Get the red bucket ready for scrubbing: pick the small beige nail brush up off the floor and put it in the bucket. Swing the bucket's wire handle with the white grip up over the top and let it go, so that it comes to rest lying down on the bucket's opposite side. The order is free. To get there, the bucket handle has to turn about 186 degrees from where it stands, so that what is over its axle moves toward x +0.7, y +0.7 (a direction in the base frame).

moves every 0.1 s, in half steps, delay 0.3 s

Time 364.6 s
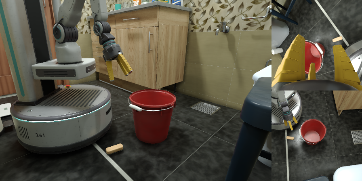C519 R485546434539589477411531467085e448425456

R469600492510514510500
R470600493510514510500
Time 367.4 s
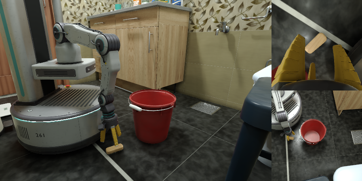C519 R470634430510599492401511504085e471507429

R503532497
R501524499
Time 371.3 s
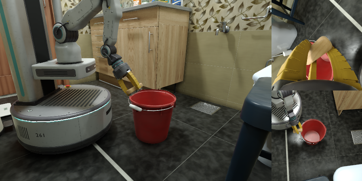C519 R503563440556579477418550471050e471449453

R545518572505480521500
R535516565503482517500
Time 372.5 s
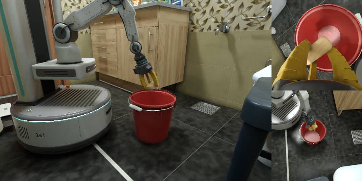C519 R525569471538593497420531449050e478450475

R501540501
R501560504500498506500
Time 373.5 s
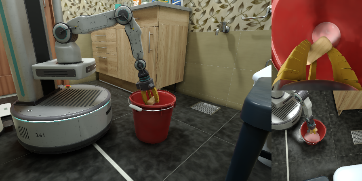C519 R526596473529596498418523447050e487475475

R504592504502498507500
R506584503500500506500
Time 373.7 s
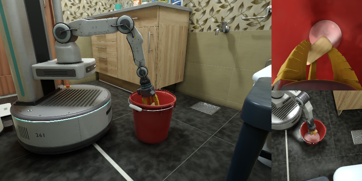C519 R527607473525597498418521447050e489486476

R504576501500500506500
R503566500500500506500
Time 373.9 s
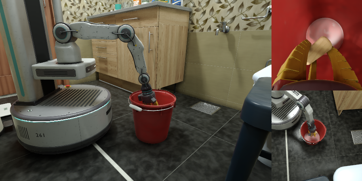C519 R528618474522598499417518447050e489497476

R501558501501500504500
R503550500500500503500
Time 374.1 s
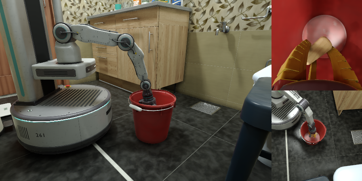C519 R528628474519598499417516447050e488508476

R503542500500500503500
R503532500
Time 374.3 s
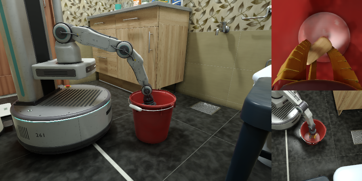C519 R528635474517599499417514446050e486517477

R500524500500500500500
R500512500
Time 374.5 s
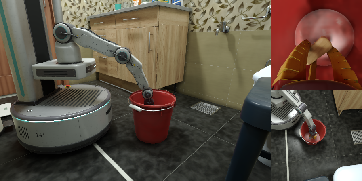C519 R529641474515599499416512446050e483525477

R500504500500500500500
hold
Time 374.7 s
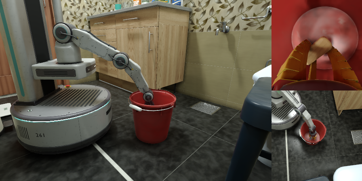C519 R529645474514599499416512447050e480532477

hold
R500504500500500500528
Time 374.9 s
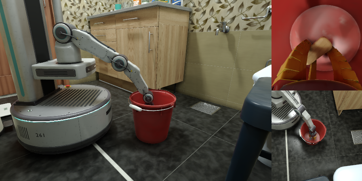C519 R529646474514599499416512446050e479534477

hold
hold
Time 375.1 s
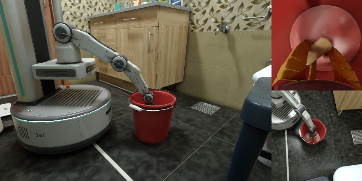C519 R529646474514599499416512446050e479534477

R497504500
hold
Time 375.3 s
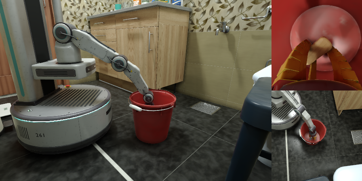C519 R529646474514599499416511446050e479534477

hold
hold
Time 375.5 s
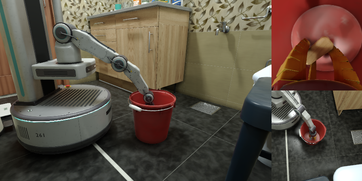C519 R529646474514599499416512446063e479534477

hold
R497500500
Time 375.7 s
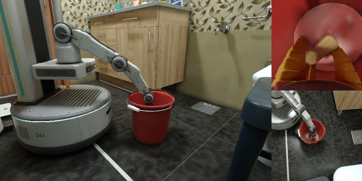C519 R529646474514599499416511446078e479534477

R494482500
R492458500
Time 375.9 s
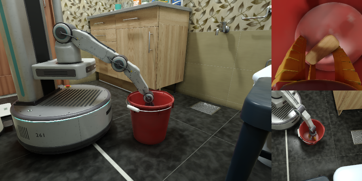C519 R529646474514599499416511446079e479534477

R492432500499498499500
R487418499500494500500
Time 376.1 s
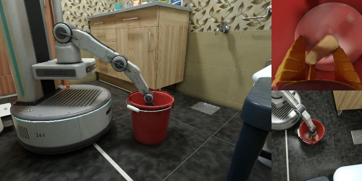C519 R529646474514599499416511446079e479534477

R486406497497490500500
R483400495497486500500
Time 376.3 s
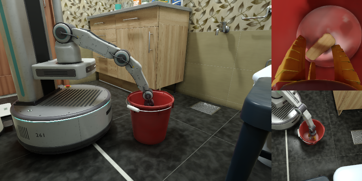C519 R528640474514599499416512446080e482526477

R482398493497486500500
R479398490497486500500
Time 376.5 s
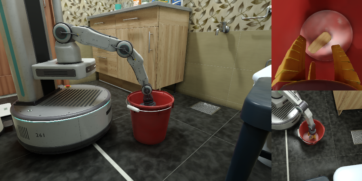C519 R526631474515599499418512444080e487514476

R477398486497484500500
R477400483496484501500
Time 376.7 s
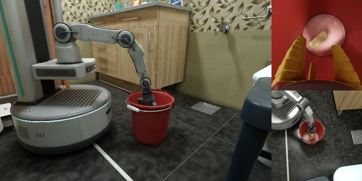C519 R525620473516599499421512439080e489501476

R474402478497486503500
R471404472497488500500
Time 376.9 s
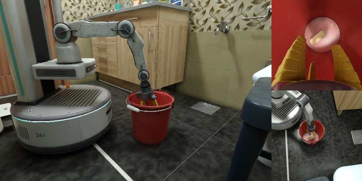C519 R522608472516599499425512435080e489489475

R466412467497492500500
R460424458497496500500
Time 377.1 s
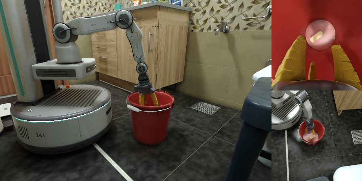C519 R520597470516599498429511431080e488478474

R457442452
R457462450499502501500
